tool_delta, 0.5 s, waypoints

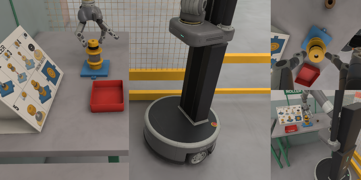R -209 465 1053, 0 100 0, 86 0 51, 60, tips 0 -43 176, 30 121 160, 0 41 178, -30 119 162. Camera 1490, 1 59 81, 100 -1 0

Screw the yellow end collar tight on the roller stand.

R501501498500500436501t500499500i500504497m500501500r500506495
